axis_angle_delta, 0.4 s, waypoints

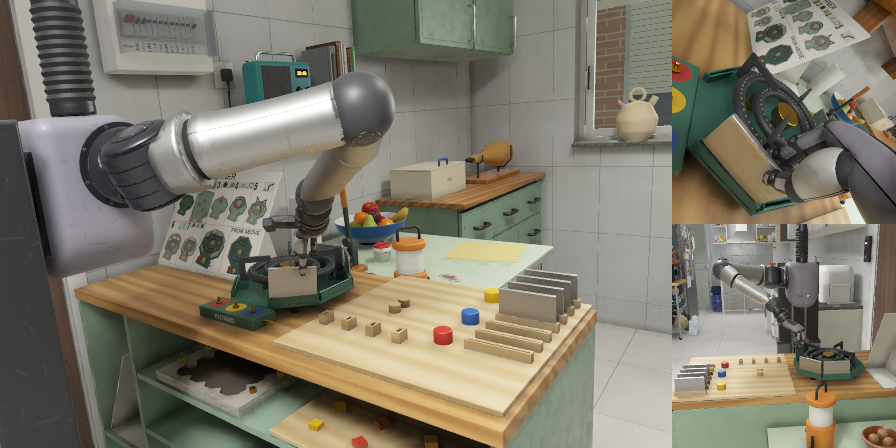R 423 -65 96, 0 12 -99, 65 76 9, 0, tips 14 33 104, 20 44 105, 7 43 105, -9 36 47. Base. Camera -287 -789 390, 74 65 -20, 65 -76 -8

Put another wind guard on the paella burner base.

position: -0.2 0.2 -0.8; rotation: -0.69 -0.73 -0.01 3.2; gripper: 0.0; thumb: 0.1 1.9 -0.9; index: -0.2 -0.8 -0.3; middle: -0.3 -1.1 -0.6; ring: 0.0 0.0 0.0
base: 0.0 0.0 0.0
